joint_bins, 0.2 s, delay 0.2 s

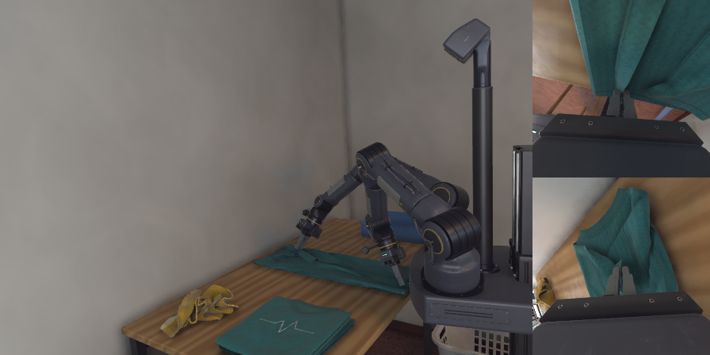R joints 25 59 -1 62 23 34 -9, 676 -368 809, 49 29 -82, -47 -70 -53, 4. L joints -48 74 8 92 -11 57 55, 215 -122 786, -37 26 -89, -25 -95 -17, 4. Torso joints 515. Base. Camera 88 1336 1404, 38 -91 -15, -92 -38 -8

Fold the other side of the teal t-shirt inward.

128 128 128 128 128 128 128 15 128 128 128 128 128 128 128 13 128 128 128 128
